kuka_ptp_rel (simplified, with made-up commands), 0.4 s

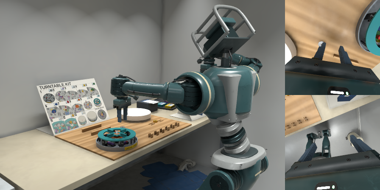R joints 123 73 -91 126 -63 109 -123, 307 -293 263, -1 0 -100, 0 -100 0, 110. L joints 92 31 -98 75 -86 84 59, 554 176 79, 0 0 -100, -26 97 0, 43. Torso joints 384. Base. Camera -626 1130 531, 71 -67 -20, -68 -73 1

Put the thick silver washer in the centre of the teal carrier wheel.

R: PTP_REL {A1 -0.27, A2 0.09, A3 0.15, A4 0.14, A5 -0.13, A6 -0.07, A7 0.03}
L: PTP_REL {A1 -4.62, A2 -9.65, A3 -0.49, A4 -15.17, A5 -0.85, A6 -2.79, A7 -3.56}
SET_torso({t1 1.0})
